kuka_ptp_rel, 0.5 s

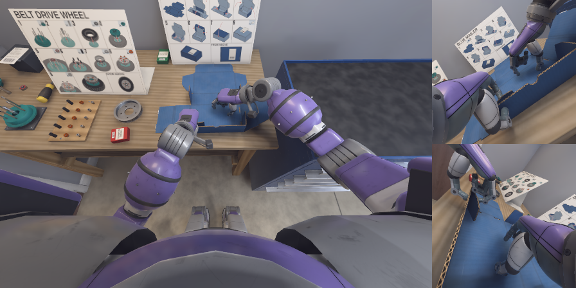R joints 41 27 -44 88 64 -52 -36, 470 -29 23, 10 16 -98, 42 89 18, 33, tips 13 16 124, 15 84 126, 6 43 74, -10 40 66. L joints 3 12 -28 126 -17 -69 31, 376 79 43, 21 -1 -98, -98 3 -21, 8, tips 17 -31 108, 18 -62 107, 6 -45 68, -10 -41 61. Torso joints 524. Base. Head 0 66. Camera 80 -1 536, 41 0 -91, 0 -100 0

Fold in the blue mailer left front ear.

R: PTP_REL {A1 0.02, A2 0.14, A3 0.11, A4 0.11, A5 0.07, A6 -0.08, A7 -0.07}
R: GRIP(16.5)
R: SET_thumb({thumb_x -0.4, thumb_y -7.4, thumb_z 2.0})
L: PTP_REL {A1 3.53, A2 8.47, A3 4.71, A4 5.86, A5 14.72, A6 -3.15, A7 -4.65}
L: GRIP(18.3)
L: SET_thumb({thumb_x 0.0, thumb_y 6.1, thumb_z -0.7})
L: SET_index({index_x -0.5, index_y -3.9, index_z 0.5})
L: SET_middle({middle_x 0.0, middle_y -0.5, middle_z 1.3})
L: SET_ring({ring_x 0.1, ring_y 0.5, ring_z 1.4})
